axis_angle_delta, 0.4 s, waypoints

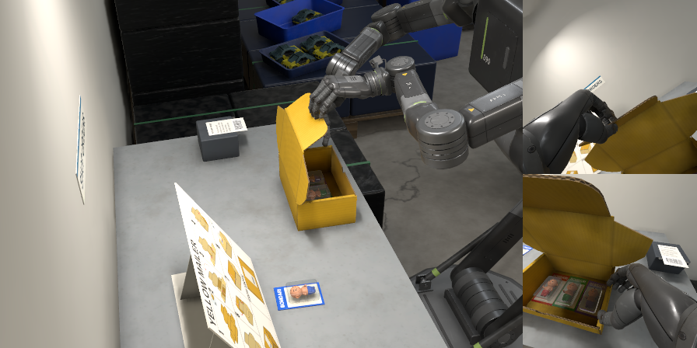R 485 -151 101, 2 54 -84, 100 -9 -4, 51, tips 15 15 124, 21 81 125, 4 80 125, -12 81 122, -27 83 109. L 506 -28 273, 65 0 -76, -76 1 -65, 0, tips 15 -39 124, 21 -53 125, 4 -53 124, -13 -52 121, -27 -51 109. Base. Camera 843 1338 1085, -11 -81 -58, -98 17 -5

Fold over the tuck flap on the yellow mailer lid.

right position: 0.2 0.0 -0.4; rotation: -0.99 -0.09 -0.13 0.7; gripper: 5.1; thumb: -0.4 -0.1 0.0; index: 0.0 0.0 0.0; middle: 0.0 0.0 0.0; ring: 0.0 0.0 0.0; little: 0.0 0.0 0.0
left position: -1.0 0.2 -4.0; rotation: -0.18 -0.80 0.58 0.8; thumb: 0.0 0.0 -0.1; index: 0.0 0.0 0.0; middle: 0.0 0.0 0.0; ring: 0.0 -0.1 0.0; little: 0.0 -0.1 0.0
base: 0.0 0.0 0.0
